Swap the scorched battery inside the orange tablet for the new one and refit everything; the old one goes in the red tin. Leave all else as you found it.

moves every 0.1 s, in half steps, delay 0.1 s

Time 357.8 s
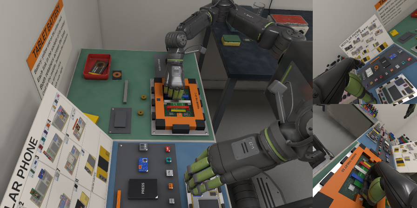C547 R533676424500600500503500400000t517538605i520551607m506543574r490540566l479539560e579619503 L540617308500600500600500504096t515512623i521394624m504394625r487393622l472396602e606606257

R502530503
R502534503
R502536503
hold
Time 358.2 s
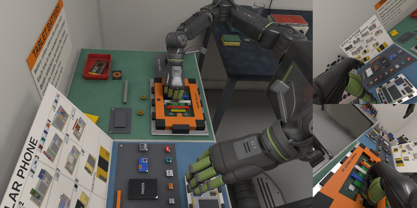C547 R532676424499600499503499400000t517539604i520551605m506544575r490540566l478539560e579620503 L541617308499600500600501504096t515512623i521394624m504394625r487393622l472396602e606606257

R502528503t500498501i499502502
R502518503t501501500i500500501m500500498r500500498l501500499e498496497 Le502500499
R501502502t501503499i500497500m500500497r500500497l501500497
R501486502m500500497
R502480503t500504499i500497499m500500497r500500497l501500497
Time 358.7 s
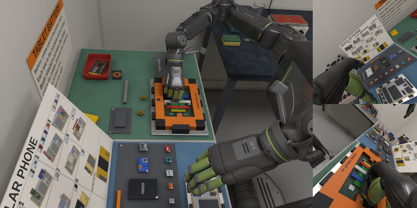C547 R532676424500600500503500400000t518539604i520551606m506544572r490540564l479539558e579618502 L540617308500600500600500504096t515512623i521394624m504394625r487393622l472396602e606606257

R504486502t501505499i501496499m500500497r500500497l501500498
Ri501496498m500500497r500500497l500500498
Rt501505498m500500497r500500497l500500498
Rt500506498i500495498m500500497r500500497l500500498
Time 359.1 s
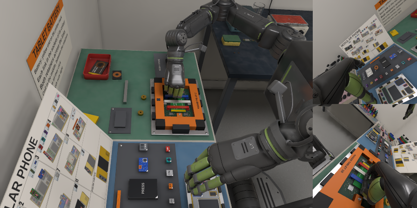C547 R533674424500600500504500400000t518539605i520550607m507544569r490540561l479539555e579618503 L540617308500600500600500504096t515512623i521394624m504394625r487393622l472396602e606606257

Rm500500497
R503482500t500503498i500498498m500500499r500500499
R503462500t501497499i500505499m500499503r500500503l500500502
R501448517498512501500t500492501i498512501m500500505r500500504l500500505
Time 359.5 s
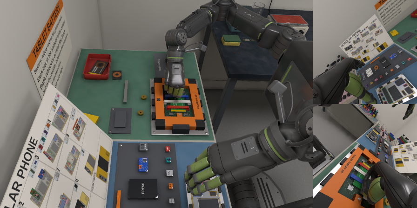C547 R533671424500600500504500400000t517540606i519550607m507544566r490540559l479539553e579616503 L540617308500600500600500504096t515512623i521394624m504394625r487393622l472396602e606606257

R498444540498532501500t500491502i498512501r500499504
R497460568498554501500t500494501m500500502r500500502l500500504
R494482593497572502500m500500502r500500502
R492496605497580502500m500500502
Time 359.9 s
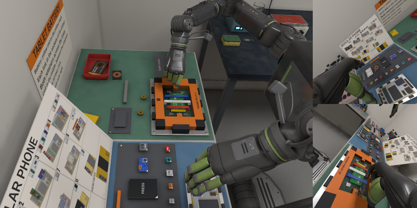C547 R532662435499600499473499404007t518531607i518563608m507544571r491539563l479539559e594615512 L540617308500600500600500504096t515512623i521394624m504394625r487393622l472396602e606606257

R492500605497582502500m500500502r500500502
R493500602497582502500i500499500m500500502r500501501
R493498602498584504500r500501501
R491498603500584503500
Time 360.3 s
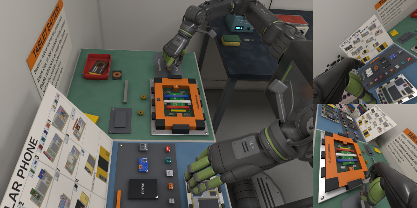C547 R530662458496600498422496438007t518531606i518563608m507543573r491540565l479539559e614618518 L540617308500600500600500504096t515512623i521394624m504394625r487393622l472396602e606606257

R493500602498584501500
R493516586497570502500
R495538562498550501500
R497546535500530500500
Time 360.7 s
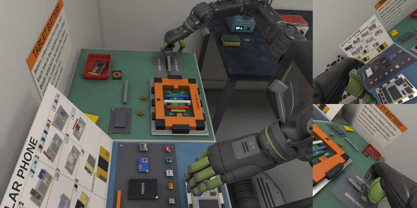C547 R528665479493600499401493490007t518531606i518563608m507543574r491540566l479539559e622620520 L541617308500600500600500504096t515512623i521394624m504394625r487393622l472396602e606606257

R500544513
R500528500
R502510499 L502498499
hold
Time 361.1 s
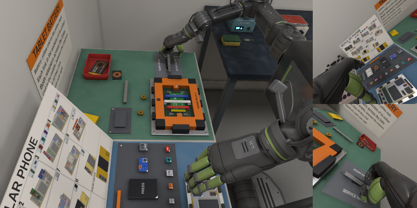C547 R527673481493600499400493499007t518531606i518563608m507543574r491540566l479539559e622621520 L540617308500600500600500504096t515512623i521394624m504394625r487393622l472396602e606606257

hold
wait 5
R499498498
hold
hold
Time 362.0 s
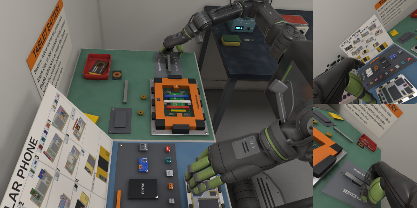C547 R527672481493600500400493498007t518531606i518563608m507543574r491540566l479539559e622621520 L541617308500600500600500504096t515512623i521394624m504394625r487393622l472396602e606606257

R499508498
R496518498
R497520500
R499516498
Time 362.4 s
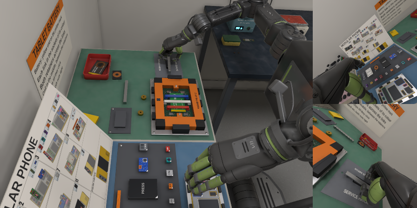C547 R527676481493600500400493498007t518531606i518563608m507543574r491540566l479539559e621621520 L541617308500600500600500504096t515512623i521394624m504394625r487393622l472396602e606606257

R502512499500502500500
R502506499
hold
hold
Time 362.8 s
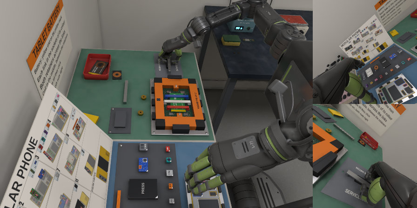C547 R527678481493600500400493499007t518531606i518563608m507543574r491540566l479539559e621621519 L541617308500600500600500504096t515512623i521394624m504394625r487393622l472396602e606606257

hold
Rt500505500i501495500
hold
Ri501495500
Ri500495500
Rt500498499i500499499
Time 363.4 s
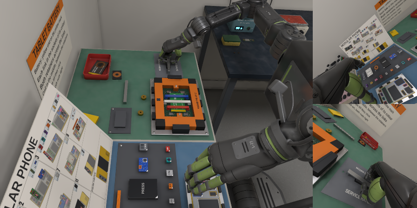C547 R527677481493600500400493499001t518535607i518558609m507543574r491540566l479539559e621621519 L541617308500600500600500504096t515512623i521394624m504394625r487393622l472396602e606606257

Rt500501498i500497498m500500498r499500498l500500498
Rm500500497r500500497
Rt501504498i501496498m500500497l501500497
Ri501495498m500500497r500500497
Rt500505498m500500497r500500497l501501498
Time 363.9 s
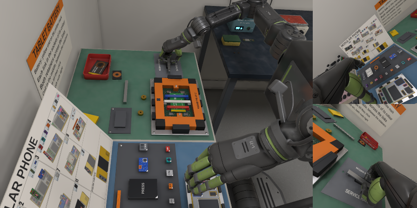C547 R527678481493600500400493499001t518534606i519557607m507544571r490540563l479539557e621621519 L541617308500600500600500504096t515512623i521394624m504394625r487393622l472396602e606606257

R500498500l501499499
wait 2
Rl501499500
Ri501495497
hold
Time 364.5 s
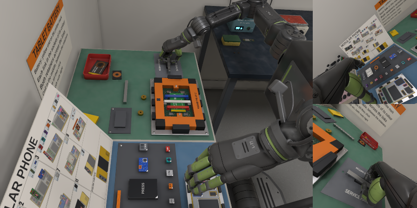C547 R527677481493600500400493499001t518534606i519557608m507544568r491540560l480538555e621621519 L541617308500600500600500504096t515512623i521394624m504394625r487393622l472396602e606606257

hold
hold
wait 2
R502478499
R502456499
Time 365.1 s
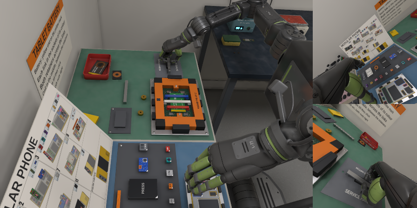C547 R527676481493600500400493499001t518534606i519557608m507544568r491540560l480538555e621621519 L540617308500600500600500504096t515512623i521394624m504394625r487393622l472396602e606606257

R501436492
R500428477
R498444446
R499474414500498500500
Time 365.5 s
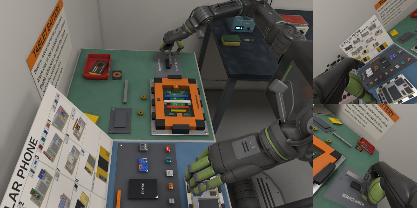C547 R527663475493600500400493499001t518534606i519557608m507544568r491540560l480538555e618620519 L541617308500600500600500504096t515512623i521394624m504394625r487393622l472396602e606606257

R498492400
R499498397497500500500
R499498397e420486476
R498498400e414482468
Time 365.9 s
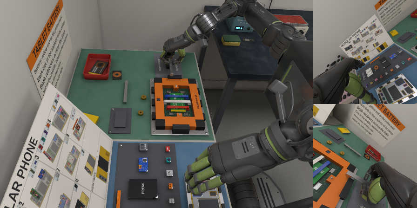C547 R526662453493600498400493499001t518534606i519557608m507544568r491540560l480538555e602617515 L540617308500600500600500504096t515512623i521394624m504394625r487393622l472396602e606606257

R498498400e411484460
R500500399497498500500e412490452
R500498399e412490442
R500502402e414488435
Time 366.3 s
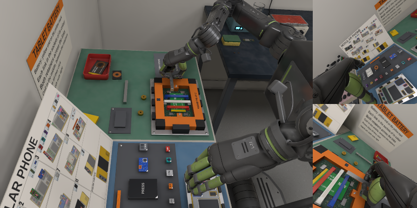C547 R526662431493600497400493498001t518534606i519557608m507544568r491540560l480538555e582614505 L540617308500600500600500504096t515512623i521394624m504394625r487393622l472396602e606606257

R502520420e432504444
R502536443498500501500e452516454
R501542472
R502538493
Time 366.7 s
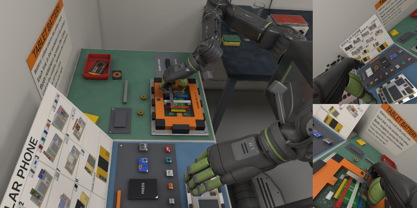C547 R525669417493600497400493498001t518534606i519557608m507544568r491540560l480538555e571617495 L540617307500600500600500504096t515512623i521394624m504394625r487393622l472396602e606607257

R501520502
hold
hold
hold
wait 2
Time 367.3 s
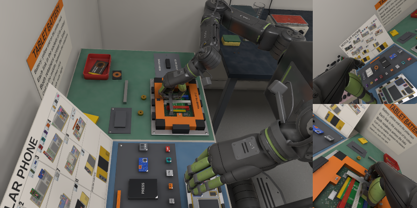C547 R525672417493600497400493498001t518534606i519557608m507544568r491540560l480538555e570618495 L540617308500600500600500504096t515512623i521394624m504394625r487393622l472396602e606606257

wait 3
R504498502
hold
hold
R501498502
hold
hold
R503500500500502500500
R503504500
